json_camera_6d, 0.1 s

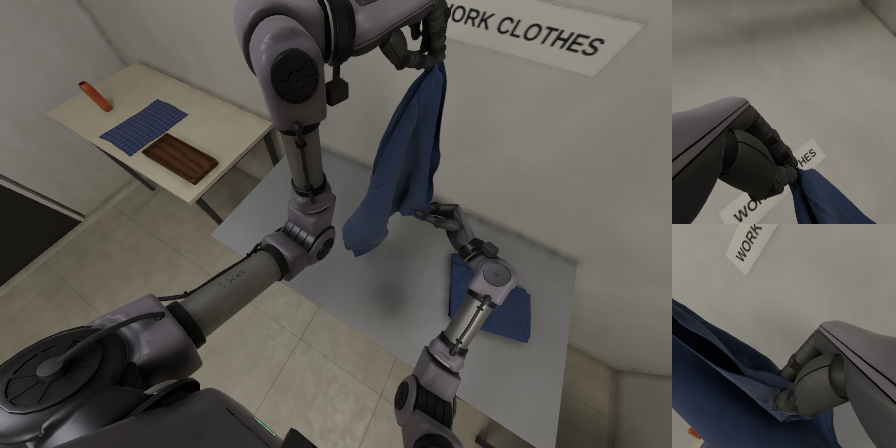R 227 -38 593, -90 -31 31, 43 -80 41, 0, tips 14 35 126, 21 51 126, 5 50 127, -11 48 122, -29 50 110. L 138 -239 317, 71 5 70, -60 55 58, 0, tips 14 -38 123, 21 -50 126, 5 -49 125, -11 -47 122, -28 -49 109. Base. Head 31 63. Camera 935, 0 -45 -89
{"right": {"position": [0.227, -0.038, 0.593], "rotation": [-0.123, -0.504, -0.855, 0.428, -0.804, 0.413], "gripper": 0.000, "thumb": [0.014, 0.035, 0.126], "index": [0.021, 0.051, 0.126], "middle": [0.005, 0.050, 0.127], "ring": [-0.011, 0.048, 0.122], "little": [-0.029, 0.050, 0.110]}, "left": {"position": [0.138, -0.239, 0.317], "rotation": [0.354, 0.834, -0.423, -0.605, 0.550, 0.577], "gripper": 0.000, "thumb": [0.014, -0.038, 0.123], "index": [0.021, -0.050, 0.126], "middle": [0.005, -0.049, 0.125], "ring": [-0.011, -0.047, 0.122], "little": [-0.028, -0.049, 0.109]}, "base": [0.000, 0.000, 0.000], "head": [0.545, 1.101]}

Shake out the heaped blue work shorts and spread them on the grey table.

{"right": {"position": [0.228, -0.038, 0.592], "rotation": [-0.127, -0.504, -0.854, 0.428, -0.805, 0.411], "gripper": 0.000, "thumb": [0.019, 0.070, 0.110], "index": [0.019, 0.032, 0.117], "middle": [0.005, 0.040, 0.121], "ring": [-0.011, 0.047, 0.122], "little": [-0.029, 0.049, 0.110]}, "left": {"position": [0.138, -0.239, 0.316], "rotation": [0.354, 0.834, -0.423, -0.604, 0.549, 0.577], "gripper": 0.000, "thumb": [0.020, -0.074, 0.105], "index": [0.019, -0.026, 0.113], "middle": [0.005, -0.037, 0.119], "ring": [-0.010, -0.047, 0.122], "little": [-0.029, -0.048, 0.109]}, "base": [0.000, 0.000, 0.000], "head": [0.545, 1.101]}
